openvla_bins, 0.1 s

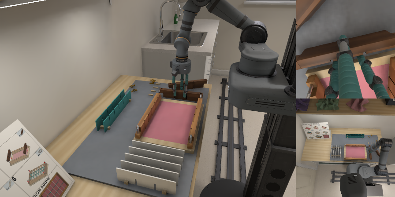R 186 -31 1275, 4 86 50, 98 -13 16, 48. Base. Camera 671, -3 -86 -50

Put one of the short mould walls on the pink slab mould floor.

128 128 128 128 128 128 96 128 128 128
